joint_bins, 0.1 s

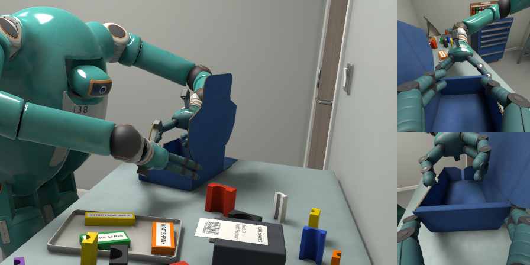R joints 57 61 -58 93 140 -50 6, 458 -88 54, -5 91 -42, 100 5 0, 126, tips 0 -81 141, 12 79 142, -12 78 143. L joints 65 53 -63 108 120 -24 29, 442 -48 112, 8 -94 -33, -99 -4 -15, 64, tips 0 41 146, 12 -40 146, -12 -40 147. Torso joints 473. Base. Camera 1015 -1120 393, -41 89 -21, 89 44 9

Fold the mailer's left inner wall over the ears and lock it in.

126 130 129 128 129 128 127 255 128 128 128 128 128 128 128 128 128 122 136 137 129 136 116 116 116 128 129 129 128 128 128 128 128 128 129 128 128 128
